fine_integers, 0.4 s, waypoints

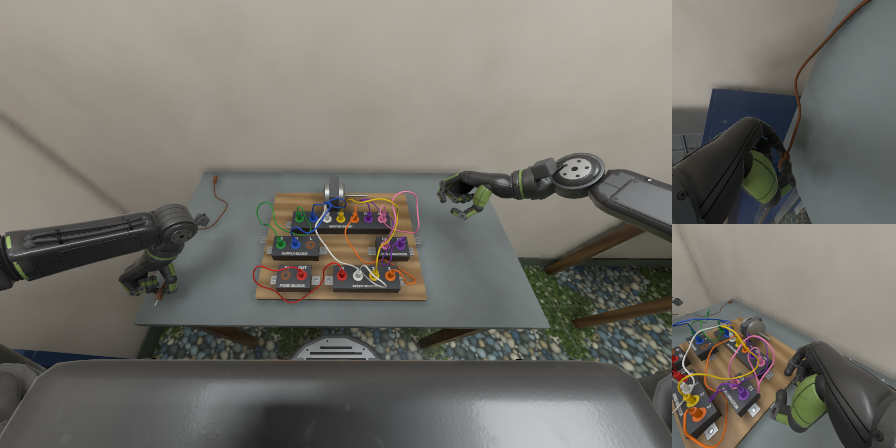R 429 -262 152, -25 54 -80, 91 40 -1, 12, tips 17 28 106, 17 66 108, 6 44 74, -10 41 66, -21 39 60. L 255 426 30, -59 -1 -81, -9 -99 7, 1, tips 19 -34 107, 19 -57 108, 7 -44 64, -9 -41 57, -21 -41 52. Base. Head 0 56. Camera 93 0 587, 56 0 -83, 0 -100 0
42873,-26230,15165,-14028,-21479,-4547,1154,1750,2812,10648,1737,6571,10784,637,4360,7421,-988,4066,6584,-2100,3900,5952,25493,42625,3040,29473,-1637,-9538,114,1920,-3449,10688,1899,-5725,10772,682,-4401,6399,-943,-4103,5695,-2131,-4084,5155,0,0,0,17,9793

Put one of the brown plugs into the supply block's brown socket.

42870,-26296,15151,-14069,-21474,-4580,1185,1680,2754,10676,1687,6611,10832,634,4362,7432,-992,4070,6591,-2145,3894,5917,29817,41677,9059,30239,-6671,-6767,0,1852,-4743,9875,2083,-4524,10049,682,-4501,6199,-1055,-4333,5566,-2111,-4128,5019,11,2,2,24,9763
